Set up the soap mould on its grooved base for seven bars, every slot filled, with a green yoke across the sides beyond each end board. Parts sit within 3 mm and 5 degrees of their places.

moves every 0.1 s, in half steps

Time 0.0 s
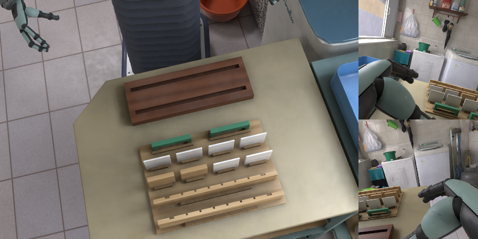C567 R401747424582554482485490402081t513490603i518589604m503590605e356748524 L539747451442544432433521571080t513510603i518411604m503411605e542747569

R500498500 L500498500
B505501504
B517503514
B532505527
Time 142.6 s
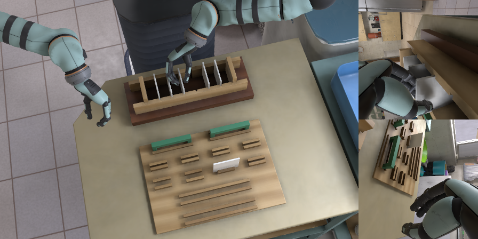C567 R430767369476585453589499454021t513522605i518556605m503556605e353709425 L485785406510573433599500514012t513473605i518448606m504448606e574729436

L505450494502494501500
L510448483502484501500
L515464472501474503500
L516486466501466503500
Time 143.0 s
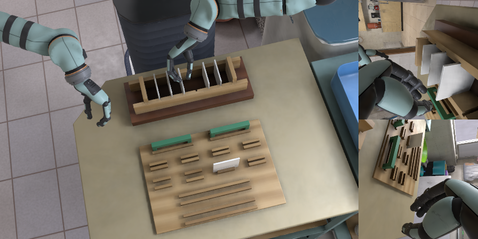C567 R430767370476585452589499454021t513522605i518556605m503556605e353709425 L488776403516574435597501525012t513473605i518448606m504448606e574723435

L518496462501464503500e485512491
L520496461501464503500e480510491
L520496461501464503500
L520498463501464503500
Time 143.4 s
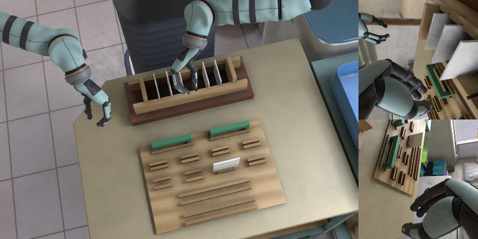C567 R430766369476585452589499454021t513522605i518556605m503556605e353709425 L492776394532576443586502551012t513473605i518448606m504448606e571726433

L518498462501462503500
L519498460501462503500
L520498461501464503500
L520498461501464503500e475508488
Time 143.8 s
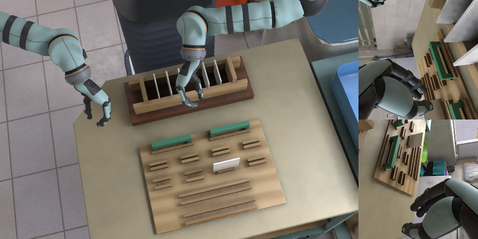C567 R430767369476585453589499454021t513522605i518556605m503556605e353709425 L497776385545577455568503573012t513473605i518448606m504448606e566730432

L520496461501464503500
L520496461502464501500
L519496460501464503500
L520498461501464503500
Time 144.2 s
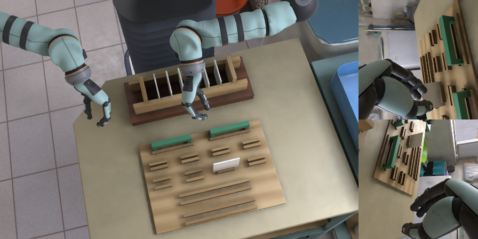C567 R430767369476585453589499454021t513522605i518556605m503556605e353709425 L501776376554579470545503589012t513473605i518448606m504448606e560732429

L520498461499464502500
L520496461499464502500
L520496461501466503500e464498487
L521496459501466503500e462494487
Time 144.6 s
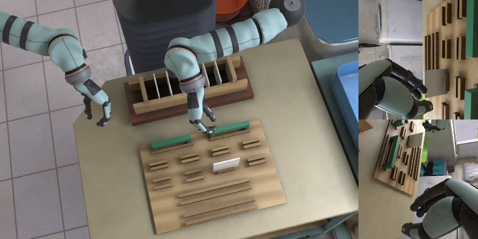C567 R430767369476585452589499454021t513522605i518556605m503556605e353709425 L506776367558580487519502598012t513473605i518448606m504448606e553733427

L521496459501464503500e459496488
L523498460501464503500e456496486
L523500456501464503500
L523504451501466503500
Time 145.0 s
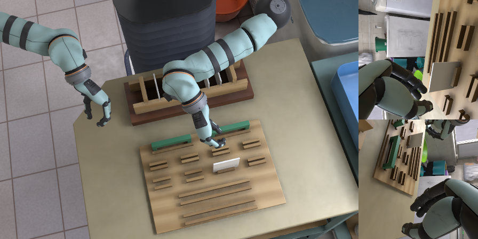C567 R430767369476585453589499454021t513522605i518556605m503556605e353709425 L511777358558581505491500600012t513473605i518448606m504448606e543732424

L521512450499476502500
L518518453497486501500
L514516460
L509514471
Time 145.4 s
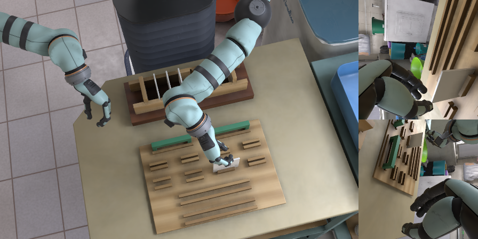C567 R430767369476585453589499454021t513522605i518556605m503556605e353709425 L514781348556582514477499597012t513473605i518448606m504448606e531730422

L505506485
hold
hold
hold
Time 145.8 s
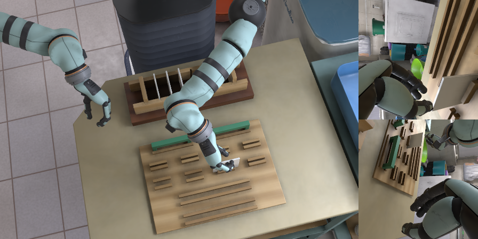C567 R430767369476585452589499454021t513522605i518556605m503556605e353709425 L515782345556582513478500598012t513473605i518448606m504448606e529730422

L503508504t500502500i500499500m500498500
L500520504
L500526504
L501528503
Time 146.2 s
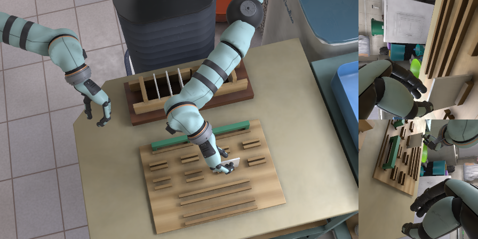C567 R430767369476585453589499454021t513522605i518556605m503556605e353709425 L515786345556582513478500598015t513475605i518447606m504446606e527731423

L501524503
L500516504
L502506505
hold
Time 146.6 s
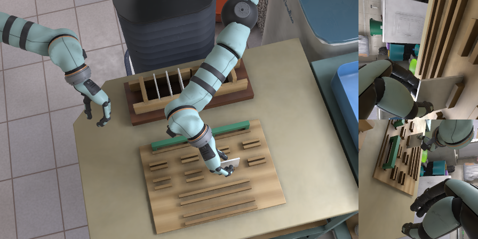C567 R430767369476585453589499454021t513522605i518556605m503556605e353709425 L514791345556582512478500598015t513475605i518447606m504446606e524733424

L503498504
hold
hold
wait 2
Lt501491499i500510498m500510498
